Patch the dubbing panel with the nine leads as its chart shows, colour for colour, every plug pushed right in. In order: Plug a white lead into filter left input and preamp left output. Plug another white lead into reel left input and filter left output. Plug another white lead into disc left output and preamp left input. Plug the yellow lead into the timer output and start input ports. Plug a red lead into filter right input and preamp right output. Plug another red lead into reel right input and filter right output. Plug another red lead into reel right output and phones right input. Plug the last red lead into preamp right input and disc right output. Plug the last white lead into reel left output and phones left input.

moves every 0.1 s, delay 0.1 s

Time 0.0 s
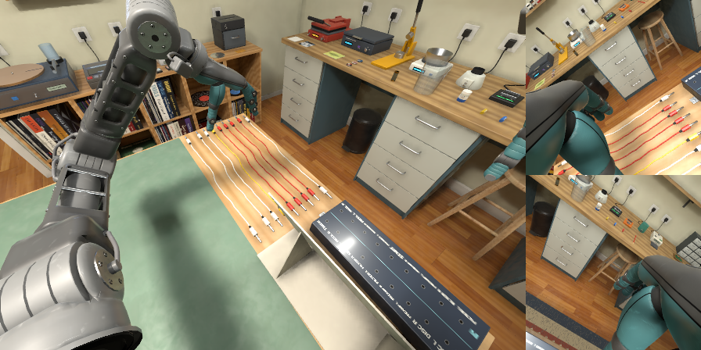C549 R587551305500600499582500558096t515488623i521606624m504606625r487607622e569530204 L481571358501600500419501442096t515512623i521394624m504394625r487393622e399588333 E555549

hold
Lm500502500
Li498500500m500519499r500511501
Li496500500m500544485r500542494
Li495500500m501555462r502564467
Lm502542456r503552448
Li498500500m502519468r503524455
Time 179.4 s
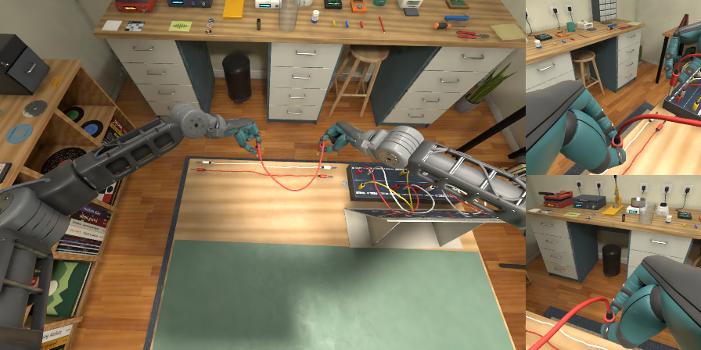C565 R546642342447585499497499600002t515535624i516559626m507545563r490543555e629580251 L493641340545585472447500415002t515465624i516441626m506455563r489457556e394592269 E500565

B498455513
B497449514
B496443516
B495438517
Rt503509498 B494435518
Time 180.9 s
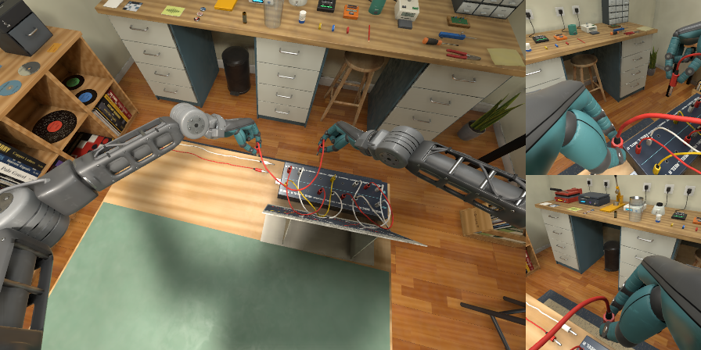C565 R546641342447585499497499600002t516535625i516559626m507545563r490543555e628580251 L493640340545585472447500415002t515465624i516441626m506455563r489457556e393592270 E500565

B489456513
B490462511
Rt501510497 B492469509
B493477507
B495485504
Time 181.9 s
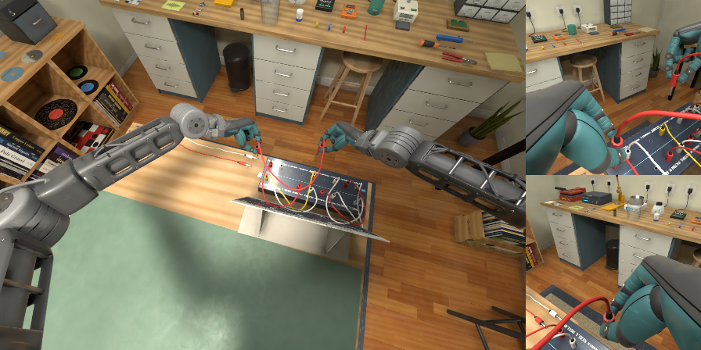C565 R546642342447585499497499600002t516535625i516559626m507545563r490543555e631580251 L493641340545585472447500415002t515465624i516440625m506455563r489457556e396592269 E500565

hold
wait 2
R499501500 L501501500
R494507502 L507507498
R488516504 L514515496
R481524506501500500500 L522524493499501500500
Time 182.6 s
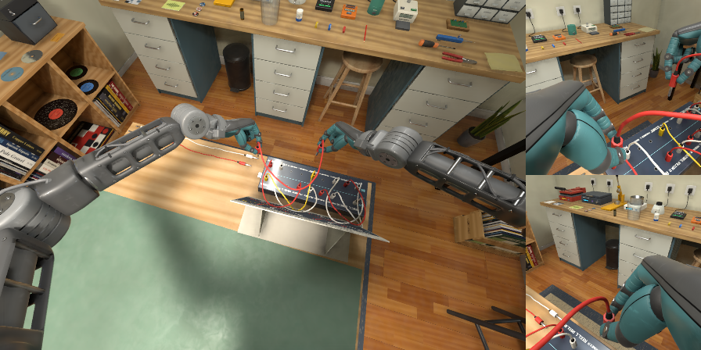C565 R545643342447585499497500600002t516535625i516559626m507545563r490543555e630580252 L494642340545585472447500415002t515465624i516440625m506455563r489457556e396592269 E500565

R476530508 L527530492
R475534508501501500500t501511497i501490497 L528534491499500500500
R478535507 L526535492
R483538505t501513496i501488496 L520539494499500501500t501492498e521515502
R488541504t501514495i502486495 L514540496e519516500
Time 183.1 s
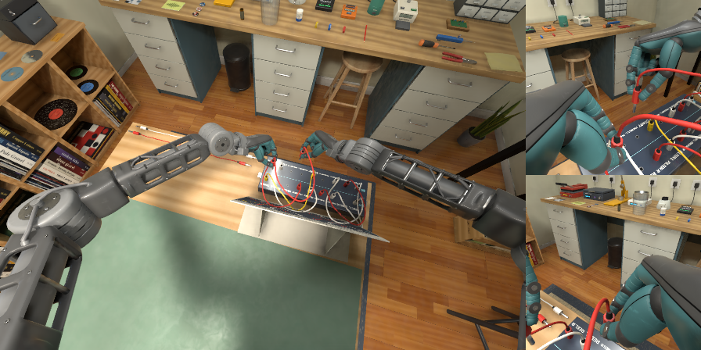C565 R533659345447585500497498600002t516535625i516559626m507545563r490543555e621591260 L508658336545584470447498415002t515465624i516440625m506455563r489457556e406601271 E500565

R493539503t501516494i502484494 L507537498e515516497
R497533501t501514495i502486495 L503533498e513516496
R500524500t502515494i503484494 L501524500e509511496
R501515500t502510497i502490497m500500499 L500515500t500492498e505507497
R501507501t501509497 L499507500e502504499
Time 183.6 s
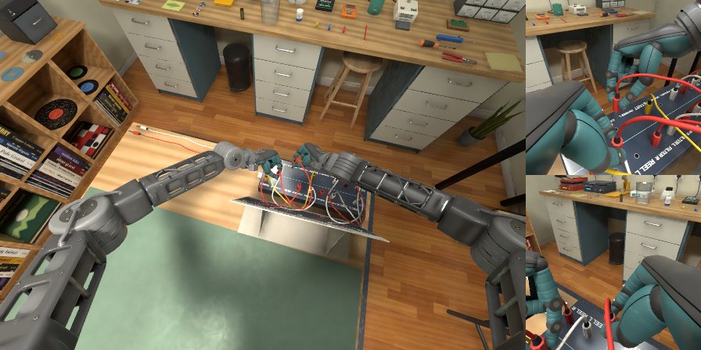C565 R530678346447585500497498600001t515536624i516559626m507545563r490543555e613601262 L512676335544584469446498416002t515465624i516441625m506455563r489457555e415609270 E500565

Ri501491497 Le501501500
Li502509497
Rm500500501
hold
hold
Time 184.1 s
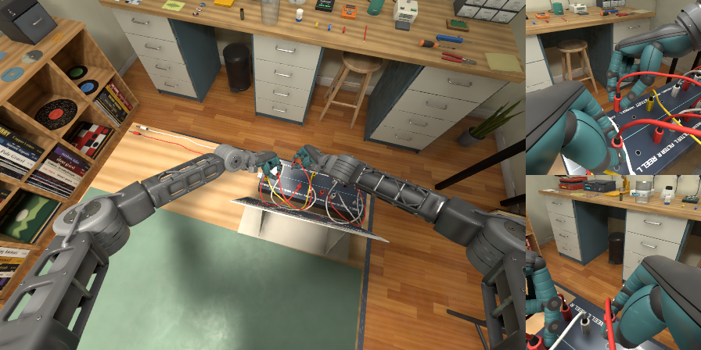C565 R530680347447585500497498600002t515535624i516559626m507545562r490543555e612602262 L512678335544584470447498415002t515465624i516441625m506455563r489457555e415609270 E500565

R499499500
L500500501
hold
hold
hold
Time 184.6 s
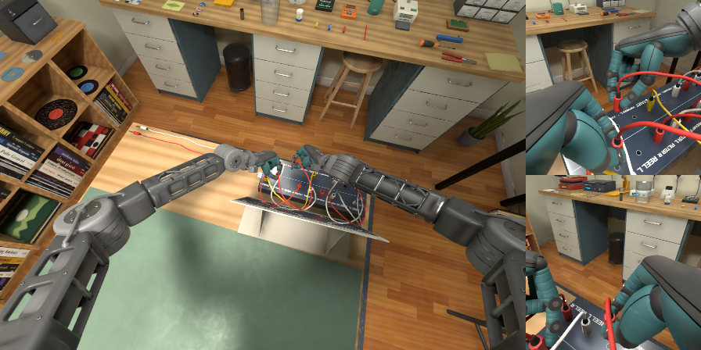C565 R530679347447585500497498600002t515535624i516559626m507545563r490543555e612602262 L512678335544584470447498415002t515465624i517441625m506455563r489457555e415609270 E500565

R500506500500500499500 L501506500497501502500
R500511499 L502511500495501504500
R500511499501501499500 L502511500496500503500
R500509500 L501509500
R500508499500500500500 L499509500
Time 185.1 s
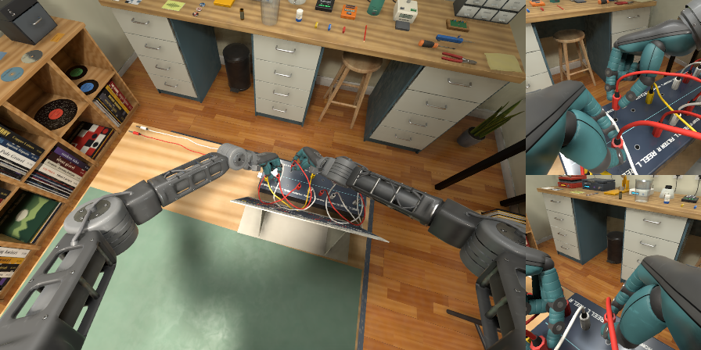C565 R530683346448585501498497600002t515535624i516559626m507545563r490543555e611604261 L512682335541584465446491416002t515465624i517441625m506455563r489457555e419610271 E500565

R500507500 L500508501
hold
R500502500
L499500500
hold
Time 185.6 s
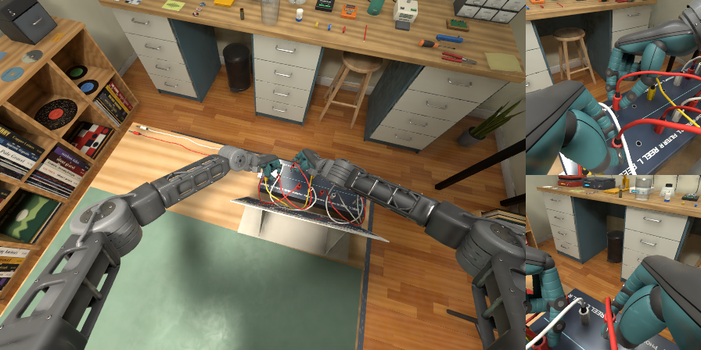C565 R530686346448585501498498600002t515535624i516559626m507545563r490543555e610606261 L512685335541584465446491416002t514465624i517441625m506455563r489457555e421612270 E500565

hold
R500501500t502511497i501489497r500500501 L500501500t502490497i501510497
R500502500t502516495i502484494 L500503500t502485495i502515495m500500501r500500501
R500504500i503483494 L500505500t502484494i502516494
R500506500t502517494 L500506499
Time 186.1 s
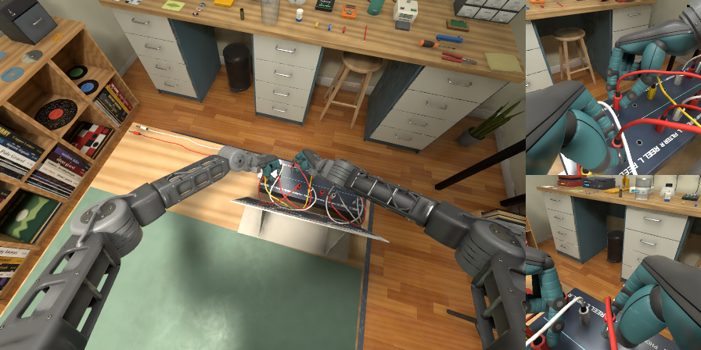C565 R530686346448585501498498600001t515536624i516559626m507545563r490543556e610606261 L512686335541584465446491416002t515465624i516441625m506455563r489457556e421612270 E500565

R500508499i503483494r500500499 L500507499i502516494m500500499
R501510499t502518493i502481492 L499509499t502482494i503518493
R501512498t503521492i503478491 L498512497t503479492i504521491
R501513497t503525490i505475489 L499513497t503476490i504524489
R501515497t503528488i505472487 L498514497t503472488i504527487r500500499
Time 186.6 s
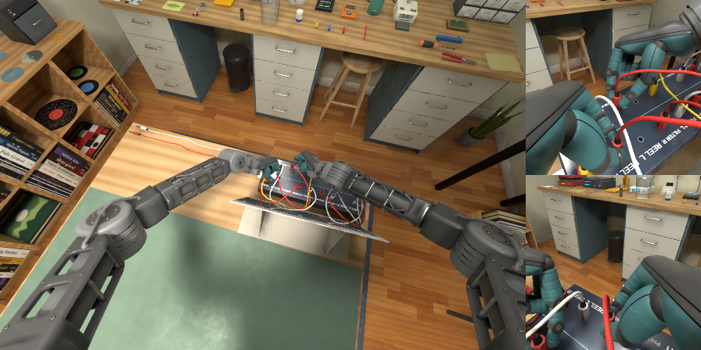C565 R530690346448585501497497600001t517535624i518558626m507545563r490543555e608608261 L512689335542584466446492416001t515465624i517442625m507455562r489457556e422614269 E500565

R501516496t502532485i504469484 L498515496t503469486i504529485
R502515495t502535483i507467483 L498515495t503466484i504532483
R502513495 L497514495
Rm500500499
Rt502534483i507467482
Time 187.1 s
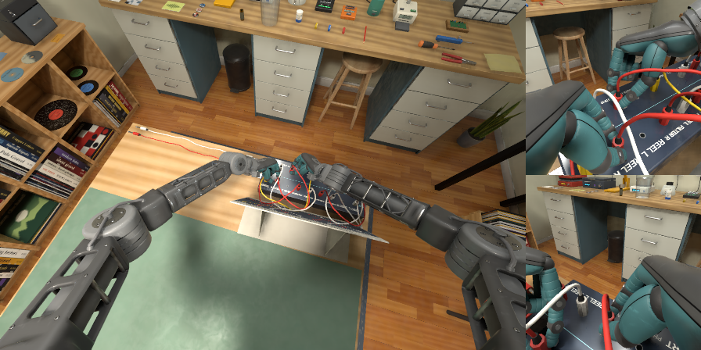C565 R530693346447585502497496600001t518535624i516557625m507545563r490543555e607610260 L512692336542584466446493416001t516466624i517444625m506455562r489457555e424616268 E500565

R501507496 L498506495
R500503498e500496504 L499502496
R499501499 L499500498
R499499500 L500499499
L500498499
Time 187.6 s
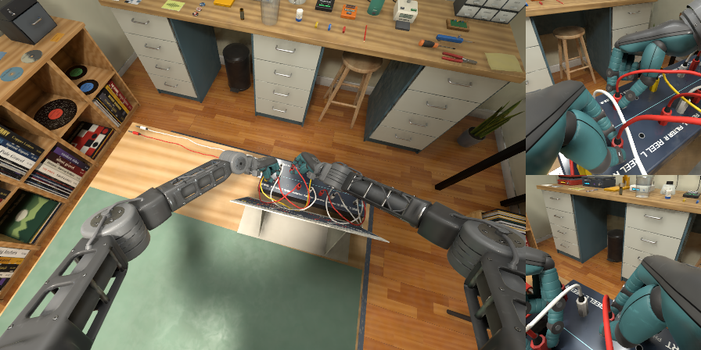C565 R530692346448585501498497600001t517535624i516557625m507545562r490543555e607608261 L512691336541584465446492416001t515465624i516443625m506455562r489457555e424615269 E500565

Rt502531485i506469484 Lt504468485i506530484
Rt501524490i504477489r500501500 Lt504473489i505526488
Rt501517494i503484494 Lt505470487i506529486
Rt500513496i501487496 Lt505469486i506530485
R499501500t500504499i500495499r500499500 L500501500t504477491i504522490m500500502r501501503
